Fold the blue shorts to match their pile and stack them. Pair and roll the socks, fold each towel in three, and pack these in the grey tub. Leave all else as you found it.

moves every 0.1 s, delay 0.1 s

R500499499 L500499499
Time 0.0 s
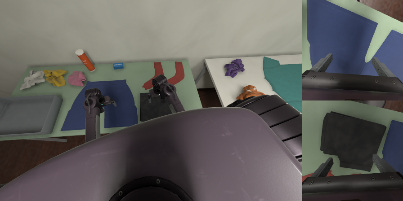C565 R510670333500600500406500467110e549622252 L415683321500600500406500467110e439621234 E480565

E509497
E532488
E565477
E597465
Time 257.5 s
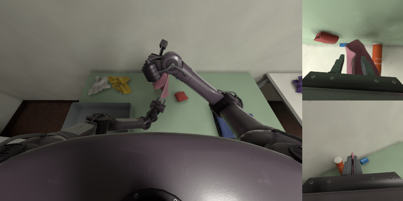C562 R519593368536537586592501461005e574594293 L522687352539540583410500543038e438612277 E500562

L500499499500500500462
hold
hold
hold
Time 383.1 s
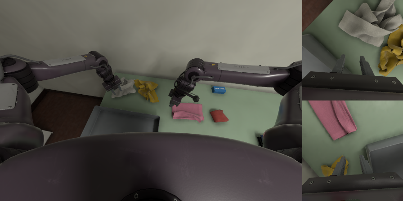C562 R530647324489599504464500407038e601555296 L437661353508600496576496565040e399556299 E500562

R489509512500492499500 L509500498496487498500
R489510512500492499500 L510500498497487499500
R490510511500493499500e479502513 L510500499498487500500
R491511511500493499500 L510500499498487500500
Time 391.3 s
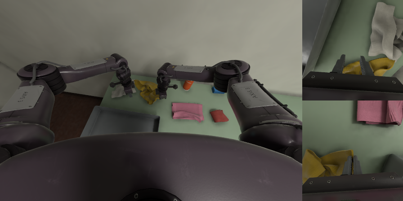C562 R519674347500600499509499400004e572566308 L459664351500600500475500597040e410566303 E500562

R520480488500507500500e524486496
R521482488500507500500
R518486490500506500500
R513492492499505500500
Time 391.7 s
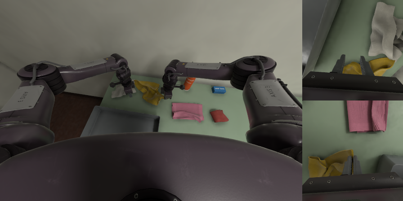C562 R528666342500600500499500400004e583561305 L459664351500600500475500597040e410566303 E500562

R506496496
R501498498
hold
hold
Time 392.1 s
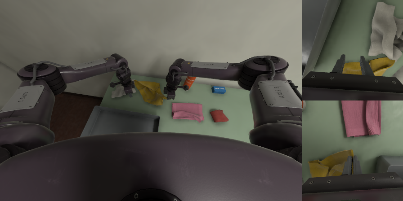C562 R530665341500600499496499400004e585560305 L459664351500600500475500597040e410566303 E500562

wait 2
R500500499
hold
R500500499
hold
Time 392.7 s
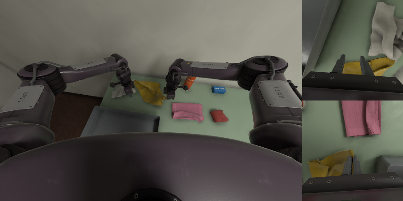C562 R530665341500600499496499400004e585561305 L459664351500600500475500597040e410566303 E500562

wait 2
L508503498500500500504
L517507498
L527511497500501501500
L532514497500502501500
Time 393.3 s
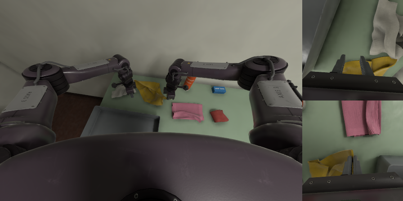C562 R530665341500600499496499400004e585561305 L464666351500600500476500597044e416568305 E500562

L535515497500502500500
L535515497
L534515496501501500500
L532514497501502500500
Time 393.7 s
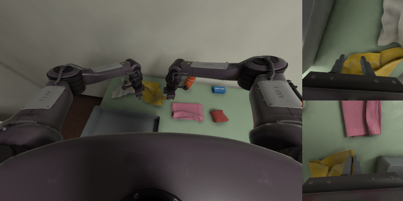C562 R530665341500600499496499400004e584561305 L479673349500600500478500598044e429573307 E500562

L526511498
L518507498500501500500
L508503498
hold
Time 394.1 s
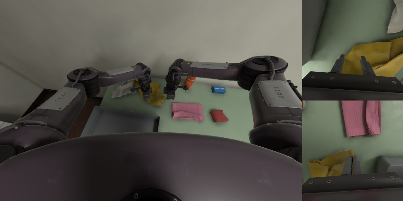C562 R530665341500600499496499400004e584561305 L489678349499600500480500598044e438576307 E500562

hold
hold
hold
hold
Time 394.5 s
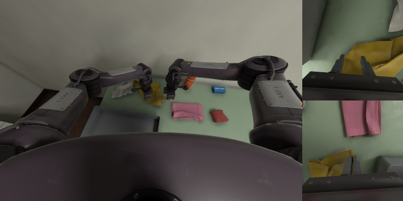C562 R530665341500600499496499400004e584561305 L490678349500600500480500598044e438576307 E500562

L498498498
hold
L499499499
hold
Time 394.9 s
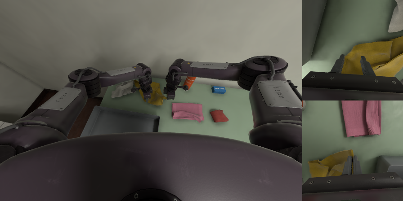C562 R530665341500600499496499400004e584561305 L489678349500600500480500598044e437576307 E500562

hold
L498504500500504500494
L496510502500507500500
L494516503500509500500
